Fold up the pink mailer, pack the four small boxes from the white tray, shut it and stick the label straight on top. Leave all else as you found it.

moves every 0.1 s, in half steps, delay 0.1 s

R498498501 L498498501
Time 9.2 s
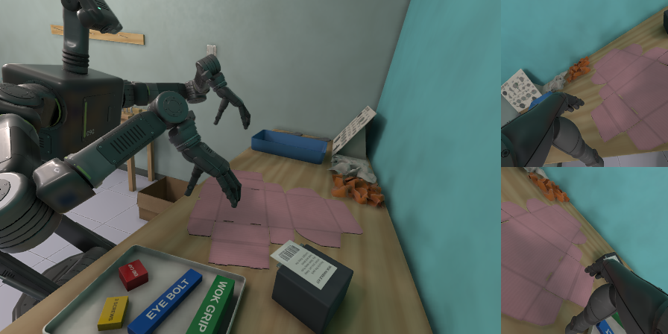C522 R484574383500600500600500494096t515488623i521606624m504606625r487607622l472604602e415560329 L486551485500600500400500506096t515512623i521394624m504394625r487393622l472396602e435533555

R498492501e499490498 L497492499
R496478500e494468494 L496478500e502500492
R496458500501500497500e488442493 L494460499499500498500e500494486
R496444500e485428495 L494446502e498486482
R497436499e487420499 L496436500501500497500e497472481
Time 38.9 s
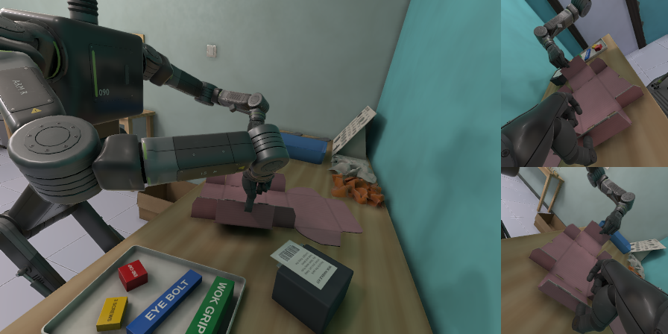C522 R506577388500599510501490599028t516517607i516577607m506544574r490540566l479539560e438536329 L507576469500599490501510599028t516483606i516423607m506457575r490460566l478461559e450533548

R498472587t499501500 L496472412
R499482588e528494537 L497482410
R497490578 L497490421
R499496513 L498496485
R498502437 L498502560e473482539
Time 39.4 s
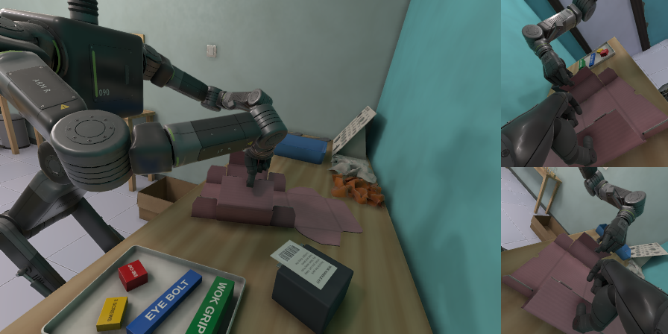C522 R506572407500599510500490599027t515517607i516577607m506544574r490540566l479539560e445535337 L507571450500599490501510599028t516483606i516423607m506457575r490460566l478461559e460536537

R496512386 L497512611
R495520380 L496518616t500501500
R496520389t501500500 L498518608
R497506407 L500506590
R500464455e493476481 L502464544
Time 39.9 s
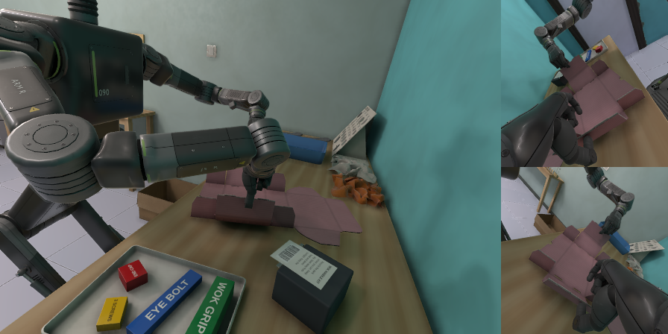C522 R506575383500599511501489599027t516517607i516577607m506544574r490540566l479539560e438536329 L507575474500599489501511599028t516483607i516423607m506457575r490460566l478461559e450532548

R498426501e509464492 L498426497t500499500
R500430522e512468500 L497430476
L496466486
R497494502 L498494497
hold
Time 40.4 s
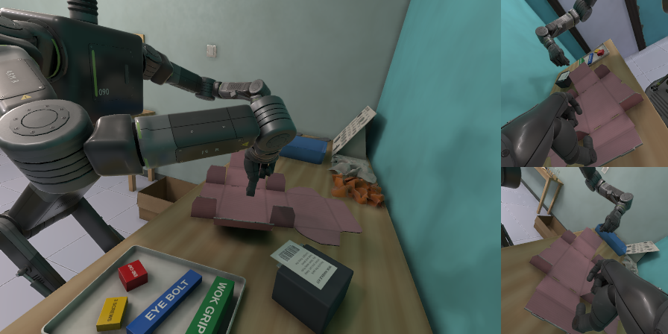C522 R506565382500599510501490599027t516517607i516577607m506544574r490540566l479539560e439530327 L507565475500599489501511599028t516482607i516423607m506457575r490460566l478461559e449528550

hold
Lt500501501i500499502
Lt501505508i500493510m500499511r500501505l501500501
Lt502514515i501482516m499488532r499499525l501502514
Lt498523515i502477513m498459546r497473549l499490538
Lt498523508i504484507m498446538r497445549l493458547
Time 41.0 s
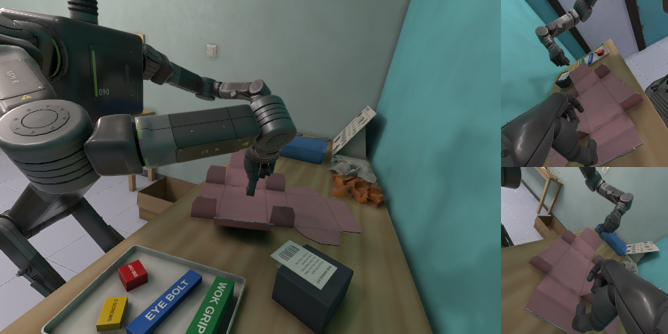C522 R506565382500599510501490599027t516517607i516577607m506544574r490540566l479539560e439530327 L507565475500599489501511599047t518492619i516409622m505452598r490462583l480464568e449528550

Lt499514502i502493502m499456517r498437527l492438528
Lt500506500i503496500m500477502r500465506l495449505
Lt500503499m500487499r501483498
Lr500493499l501491496
R499498498 Lm500496500r500494499l500495497
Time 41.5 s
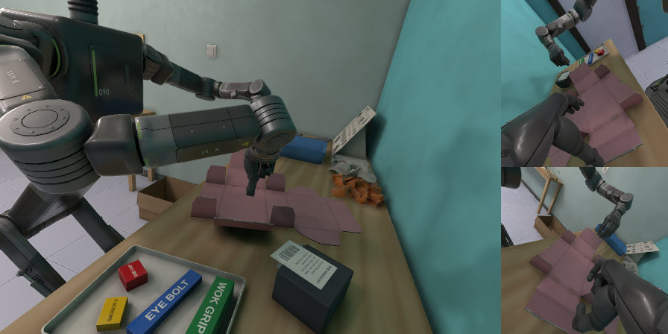C522 R506565382500599510501490599027t516517607i516577607m506544574r490540566l479539560e439530327 L507565475500599489501511599096t516512623i521395624m504396625r488397622l472400605e449528550

Ll499496498
Rt500499501i500501503m500500501
Rt501495509i500508511m499501514r500500503l500499501 Ll500499500
Rt501485516i502519517m498514535r499503528l501498516
Rt499476514i503524512m498545546r497530552l499512540
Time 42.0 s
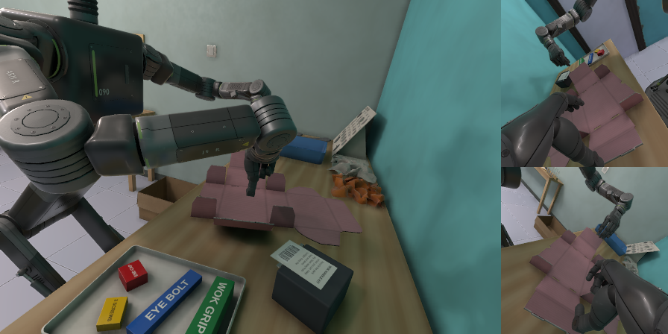C522 R506565382500599510500490599034t517514612i516583616m506543583r490540569l479538561e439530327 L507565475500599489501511599096t515512623i521394624m504394625r488393622l472396602e449528550

Rt497478507i505518504m499553534r497562548l494546545
Rt501485501i504508500m500543514r498562525l492565524
Rt500494499i502502500m500524502r501533504l493552501
Ri501501500m500512500r501513498l499521494
Rr500505499l501506497
